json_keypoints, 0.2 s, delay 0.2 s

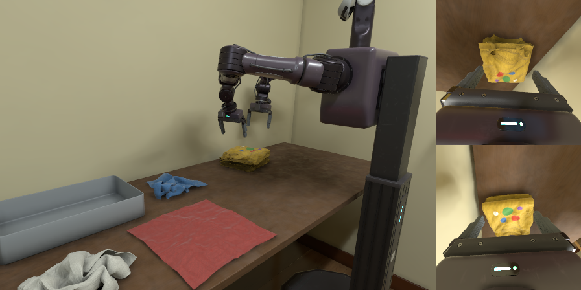R 593 -125 991, -5 20 -98, -98 -22 0, 110. L 538 138 991, 8 -36 -93, 97 22 0, 110. Base. Camera -360 1147 1271, 68 -69 -25, -70 -71 2
{"right": {"points": [598.6, -149.1, 1108.2, 656.5, -110.2, 990.9, 529.7, -138.8, 990.9]}, "left": {"points": [527.8, 182.1, 1102.0, 601.2, 152.9, 990.8, 474.8, 123.8, 990.7]}, "base": [0.0, 0.0, 0.000]}

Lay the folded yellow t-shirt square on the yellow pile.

{"right": {"points": [598.2, -145.9, 1100.7, 656.1, -106.9, 983.4, 529.2, -135.5, 983.3]}, "left": {"points": [531.5, 171.8, 1094.4, 604.8, 142.7, 983.1, 478.4, 113.5, 983.1]}, "base": [-0.1, 0.1, 0.000]}
